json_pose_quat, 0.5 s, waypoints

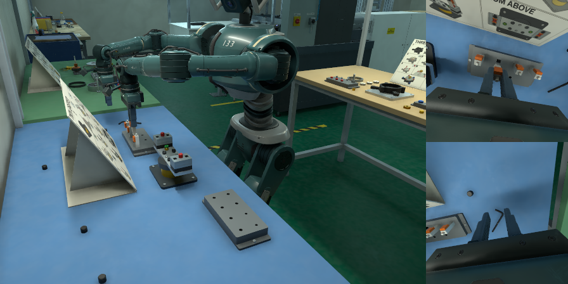R 481 -359 107, 0 1 -100, 1 -100 -1, 30. L 438 -86 101, 0 0 -100, 3 -100 0, 15. Base. Camera 660 1094 556, -38 -82 -42, -91 42 1
{"right": {"position": [0.481, -0.359, 0.107], "rotation": [0.005, -1.000, -0.006, -0.002], "gripper": 0.030}, "left": {"position": [0.438, -0.086, 0.101], "rotation": [0.001, -1.000, -0.016, -0.002], "gripper": 0.015}, "base": [0.000, 0.000, 0.000]}

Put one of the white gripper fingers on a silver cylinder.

{"right": {"position": [0.482, -0.359, 0.107]}, "left": {"position": [0.412, 0.019, 0.164], "rotation": [0.001, -1.000, -0.016, -0.003], "gripper": 0.000}}
